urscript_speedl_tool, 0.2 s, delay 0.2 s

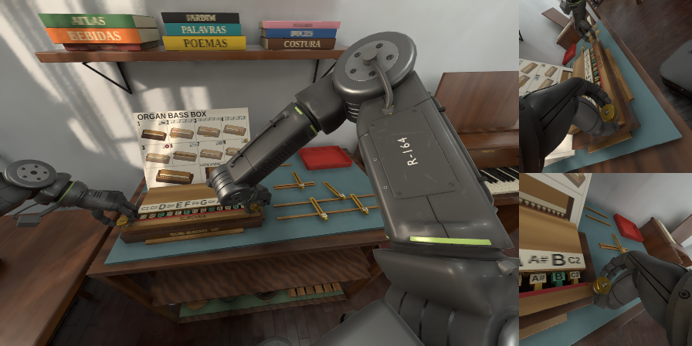R -14 425 342, -1 100 -1, 60 1 80, 33, tips 13 16 104, 20 62 105, 5 62 105, -9 34 55, -18 33 49. L -389 423 288, 0 100 0, -95 0 -32, 34, tips 13 -16 104, 20 -62 105, 5 -63 105, -8 -34 55, -18 -33 50. Base. Head -24 40. Camera 520, 0 64 76, 100 0 0

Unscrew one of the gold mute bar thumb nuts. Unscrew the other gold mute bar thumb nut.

speedl(in_tool([0.000, -0.003, -0.001, 0.00, -0.01, 0.33]), a=5) # right
rq_move(192) # right
set_thumb([-0.002, 0.039, 0.000]) # right
set_index([0.003, -0.039, 0.000]) # right
set_middle([0.003, -0.034, 0.000]) # right
set_ring([0.000, 0.000, 0.000]) # right
set_little([0.000, 0.000, 0.000]) # right
speedl(in_tool([-0.002, 0.002, -0.004, 0.01, 0.02, 0.38]), a=5) # left
rq_move(190) # left
set_thumb([0.001, -0.039, 0.000]) # left
set_index([0.000, 0.032, 0.000]) # left
set_middle([0.000, 0.038, 0.000]) # left
set_ring([0.000, 0.000, 0.000]) # left
set_little([0.000, 0.000, 0.000]) # left
set_base([0.000, 0.000, 0.00])
set_head([0.00, 0.00])
